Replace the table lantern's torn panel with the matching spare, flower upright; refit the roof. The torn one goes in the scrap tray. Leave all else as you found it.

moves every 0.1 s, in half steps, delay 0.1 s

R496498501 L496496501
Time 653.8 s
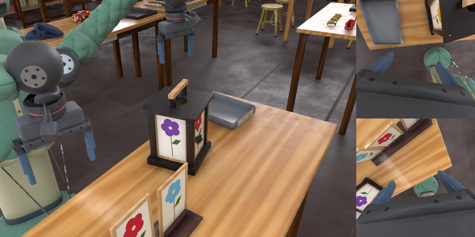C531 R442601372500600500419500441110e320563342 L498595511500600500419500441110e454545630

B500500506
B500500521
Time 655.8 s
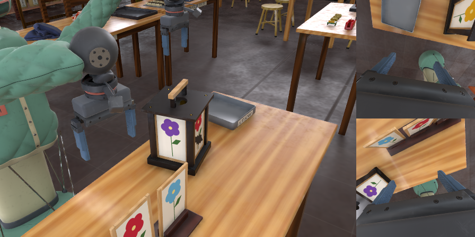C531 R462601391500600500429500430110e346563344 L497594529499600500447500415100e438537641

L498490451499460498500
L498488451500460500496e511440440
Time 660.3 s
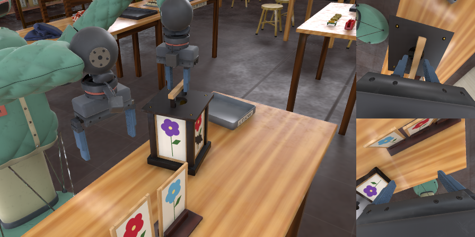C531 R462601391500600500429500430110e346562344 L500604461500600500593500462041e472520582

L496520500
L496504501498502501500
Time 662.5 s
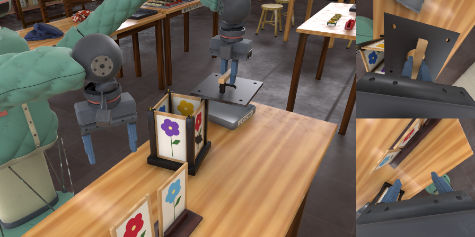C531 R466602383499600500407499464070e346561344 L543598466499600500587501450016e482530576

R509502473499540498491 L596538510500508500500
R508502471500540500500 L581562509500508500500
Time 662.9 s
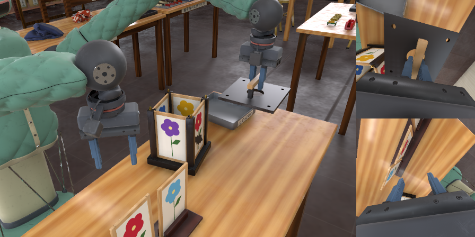C531 R468603376500600500400500492052e346560345 L562608468498600500584502446016e490538571

R509502473500538500491 L529600504
R510500470499540498500 L523606504499502498500
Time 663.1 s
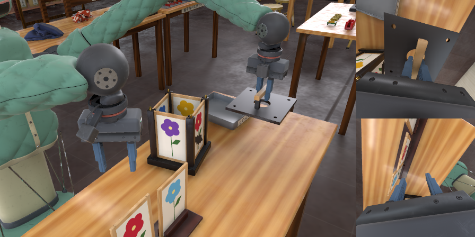C531 R470604374499600500400499507042e346560345 L567619469499600500583501445016e493542570

R510502470499540498493e518500508 L520604503
R510506470500540500500 L518604502500502500500
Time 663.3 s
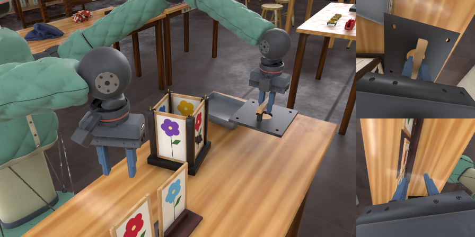C531 R471604370500600500402500521035e346559345 L569631469499600500583501444016e495546568

R511508468500540500497 L516602502
R511514463500536500500 L510588503
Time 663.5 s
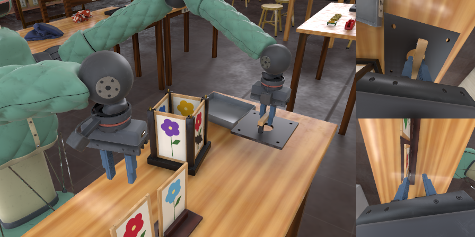C531 R472605367500600500406500535032e347559346 L572642469499600500583501444016e498551566

R513518461499534498500 L503570501
R509516468499528498500 L496544500
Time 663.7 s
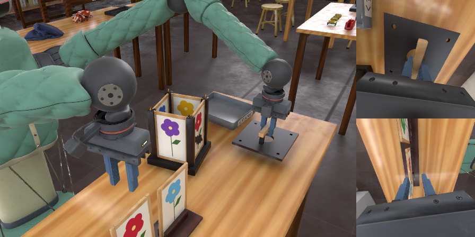C531 R474607363500600500412500547032e348560346 L573651469499600500583501444016e500554565

R505512479499518498500 L496524500
R501504491500508500500 L496506501
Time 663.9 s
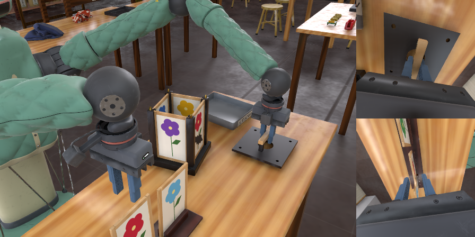C531 R475609360500600500417500555032e348561346 L573656469499600500583501444016e500555564

hold
hold
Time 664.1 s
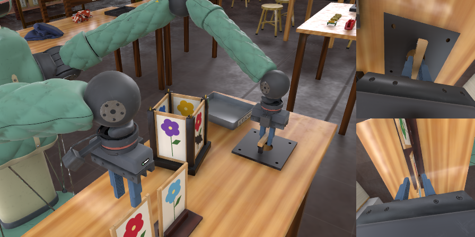C531 R476610359500600500418500557032e349561346 L573657469499600500582501443016e500555564

hold
R497498499
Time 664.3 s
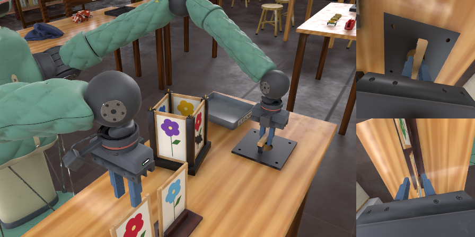C531 R476610359500600500418500557032e349561346 L573657469499600500583501444016e501555564

hold
R496496500
hold
R496494501
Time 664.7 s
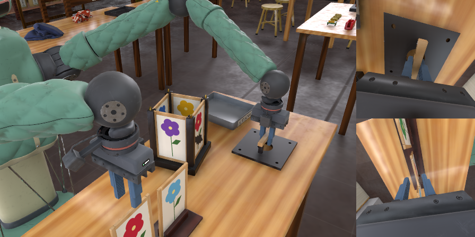C531 R476610359500600500418500557032e349561346 L573657469499600500583500444016e501555564

hold
hold
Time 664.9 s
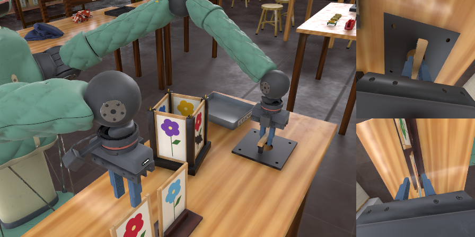C531 R476609359500600500418500557032e349561346 L573657469500600500582500443016e501555564

hold
L496496501500500500500
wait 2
L497496499
L496494501
L496494501
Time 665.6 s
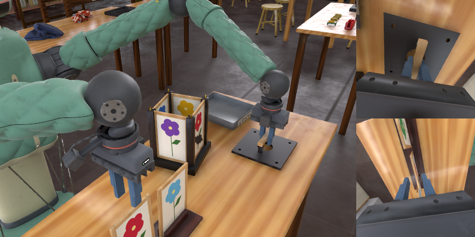C531 R476609359500600500418500557032e349561346 L573657469500600500582500443016e500555565

hold
hold
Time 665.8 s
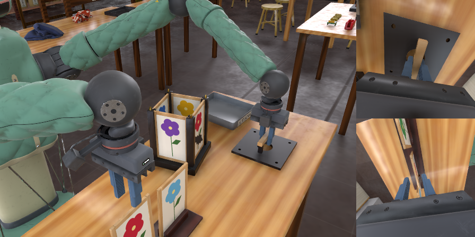C531 R476609359500600500418500557032e349561346 L573656469499600500582500443016e500555565

L497496499500500500526
hold
hold
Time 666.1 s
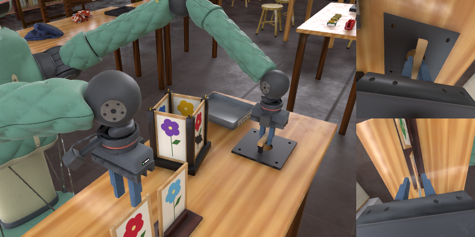C531 R476609359500600500418500557032e349561346 L573657469500600500582500443023e500555564

hold
L496492501
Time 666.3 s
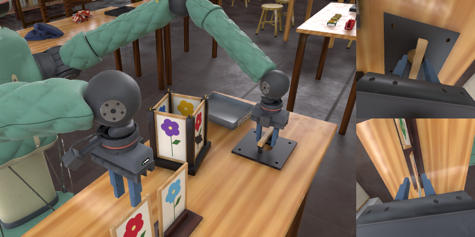C531 R476609359500600500418500557032e349561346 L573657469499600500582500443042e500555564

L497478503
L496458501
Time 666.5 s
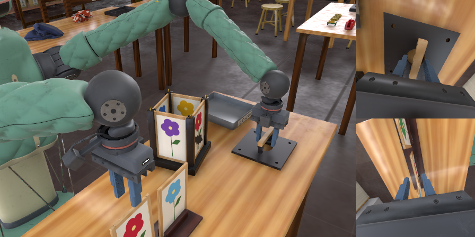C531 R476609359500600500418500557032e349561346 L573656469499600500582501443042e500554565

L489430500
L474410495500498500497
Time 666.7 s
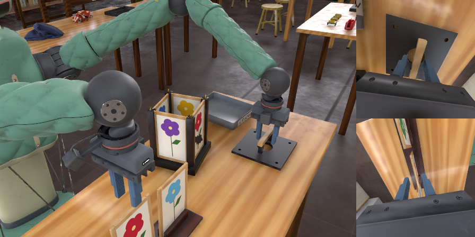C531 R476609359500600500418500557032e349561346 L572649469499600500582500443042e499552566

L451406489500494500500
L430410485500492500500
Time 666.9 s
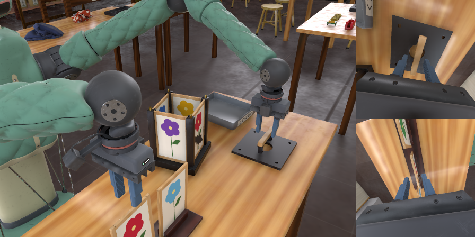C531 R476609359500600500418500557032e349561346 L570642469500600500583500444042e496548568

L421414484500492500500
L423416483501494502500
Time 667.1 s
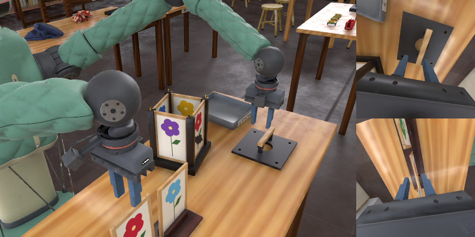C531 R475609359500600500418500557032e349561346 L562633467500600500585500447039e493542571

L423416483501494502500
L420418482502492499497
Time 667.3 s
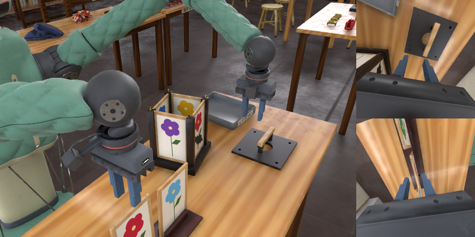C531 R475609359500600500418500557032e349561346 L554625465499600500586500449039e489538572

L417422481500492500500
L413426480500492500500
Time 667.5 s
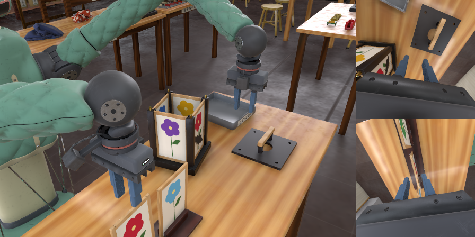C531 R476609359500600500418500557032e349561346 L546617463500600500587500451036e486533573

L407436481500490500500
L401448478501490502500e481472490
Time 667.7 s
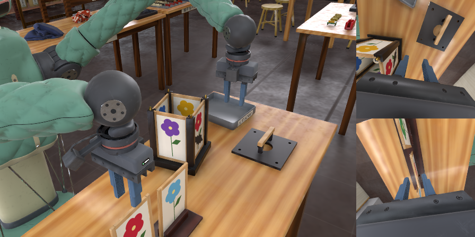C531 R476609359500600500418500557032e349561346 L537610461500600500589500454036e482528574

L401466477501490502500e500498496
L406482479500490500500e506504493
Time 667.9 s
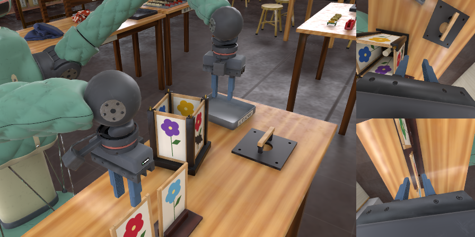C531 R475609359500600500418500557032e349561346 L527605458500600500590500457036e480527575

L430494486500492500500
L451496489
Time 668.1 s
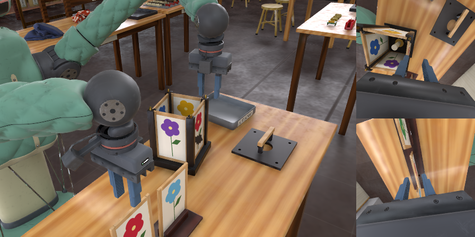C531 R476609359500600500418500557032e349561346 L518604456500600500592500461036e480526576

L472498494
hold
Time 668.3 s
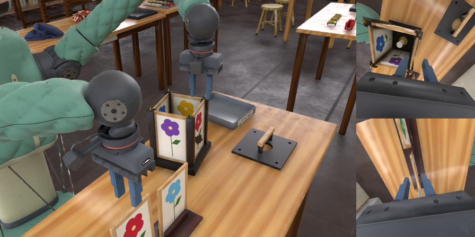C531 R476609359500600500418500557032e349561346 L514604455500600500592500461036e479525576

hold
hold
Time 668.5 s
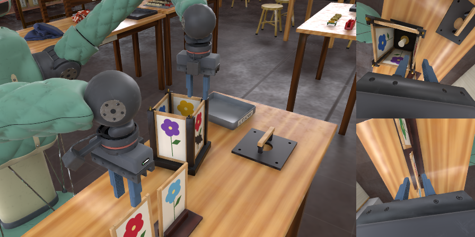C531 R476609359500600500418500557032e349561346 L514604455500600500592500461036e479525576

hold
hold
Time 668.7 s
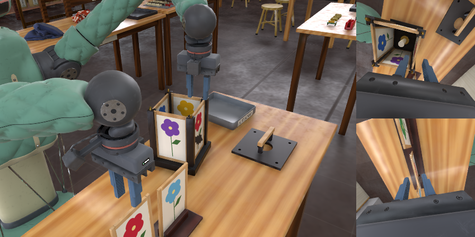C531 R476609359500600500418500557032e349561346 L514604455500600500592500461036e479525576

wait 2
L497496499
L497496497
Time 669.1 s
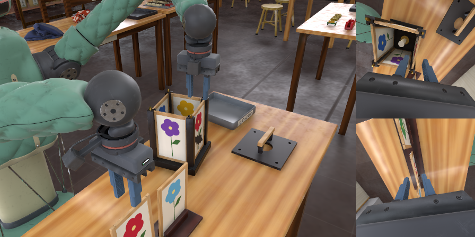C531 R476609359500600500418500557032e349561346 L514604455500600500592500461036e479525576

hold
hold
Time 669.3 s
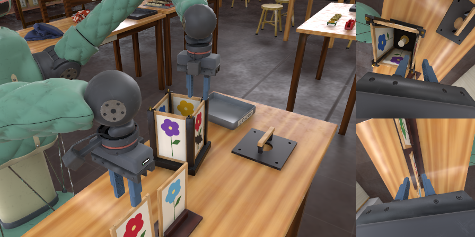C531 R476609359500600500418500557032e349561346 L514604455500600500592500461036e479525575

hold
R498512501500500500497 L496512501500498500492
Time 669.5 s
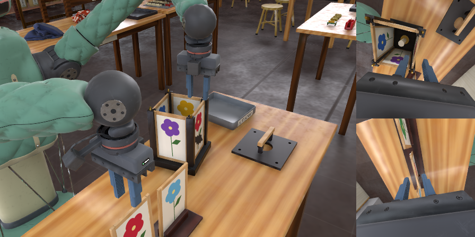C531 R476609359500600500418500557032e349561346 L514604455500600500592500461036e479525575

R502530499 L498532501500498500488
R504552499 L498554501
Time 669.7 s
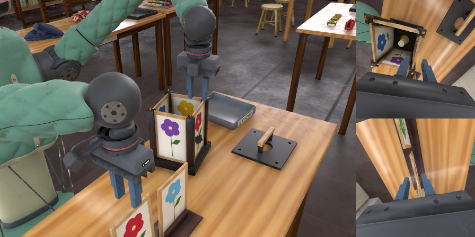C531 R476612359500600500418500557029e350563346 L514608455499600500593501462024e480526575

R502562499 L497562499
R500558500 L496556501
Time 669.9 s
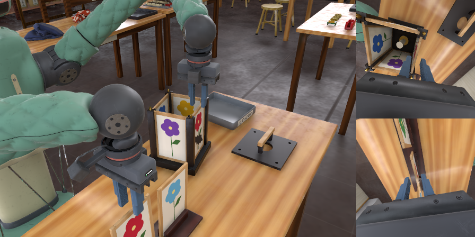C531 R477619359500600500418500557029e350566345 L514615455499600500593501462024e481527574

R498540501 L498540501
R496518501 L496518501
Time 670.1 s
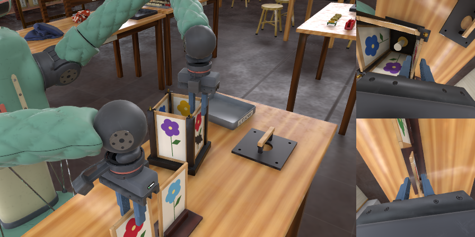C531 R477624359500600500418500557029e350568344 L514620455499600500593501462024e483529573

hold
hold
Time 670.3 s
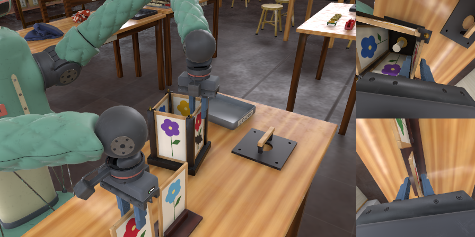C531 R477625359500600500418500557029e350569344 L514620455500600500593500462024e483529573

R496496500499500498471 L498496501500500500476
hold
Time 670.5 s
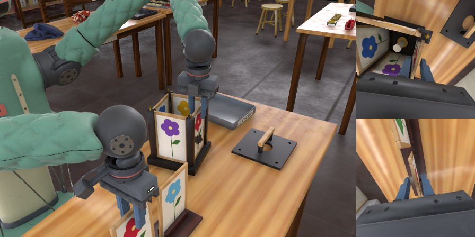C531 R477625359500600500418500557023e350569343 L514620455499600500593500462024e483529573

hold
hold
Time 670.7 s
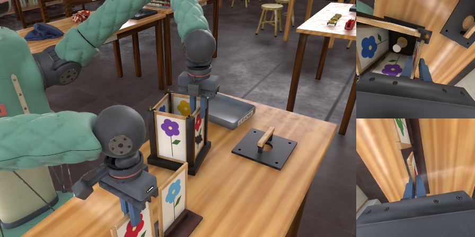C531 R477625359501600500418501557005e350568343 L514620455499600500593501462006e483529573

hold
hold
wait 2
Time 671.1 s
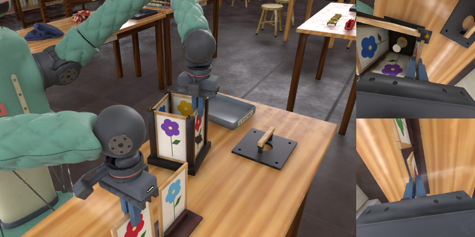C531 R477625359501600499418501557005e350568343 L514620455499600500593501462005e483529573

R498484501 L496480500
R498466501 L496462500
R496444501 L496438500
